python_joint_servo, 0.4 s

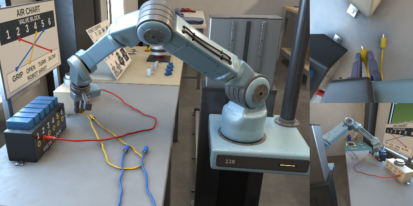R joints 55 52 -50 94 28 44 5, 67 -597 64, -22 -24 -95, -74 67 0, 13. Torso joints 480. Camera 1095 -186 524, -92 -11 -38, -12 99 0
arm.servo_j([0.956, 0.905, -0.864, 1.641, 0.491, 0.770, 0.082])
arm.gripper.move(0.013)
torso.move(0.480)

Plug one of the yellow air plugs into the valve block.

arm.servo_j([0.918, 0.801, -0.784, 1.665, 0.433, 0.732, -0.082])
arm.gripper.move(0.000)
